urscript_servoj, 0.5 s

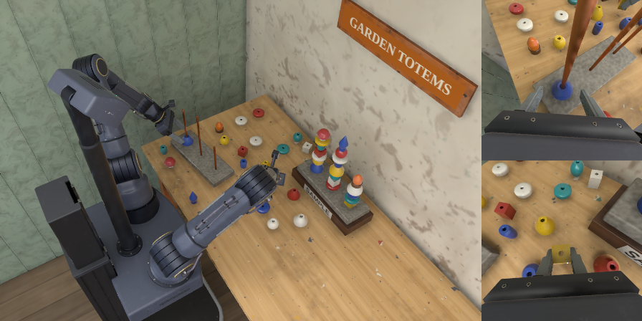R joints -7 52 9 97 -39 7 -1, 571 4 49, 42 42 -80, 71 -70 0, 31. L joints 74 17 25 122 41 29 -122, 366 385 79, 53 -33 -78, -52 -85 0, 74. Torso joints 476. Base. Camera -97 -847 1428, 34 55 -76, 85 -53 0
servoj([-0.1193, 0.9001, 0.1534, 1.6979, -0.6818, 0.1206, -0.0208]) # right
rq_move(183) # right
servoj([1.2879, 0.2984, 0.4383, 2.1280, 0.7108, 0.5129, -2.1249]) # left
rq_move(84) # left
set_torso([0.476])
set_base([0.000, 0.000, 0.0000])

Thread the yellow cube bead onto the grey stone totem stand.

servoj([-0.4010, 0.7054, 0.1103, 1.6537, -0.5738, 0.5384, 0.2290]) # right
rq_move(255) # right
servoj([1.2456, 0.1740, 0.3626, 1.9366, 0.5257, 0.7639, -1.8572]) # left
rq_move(70) # left
set_base([0.000, 0.000, -0.0001])
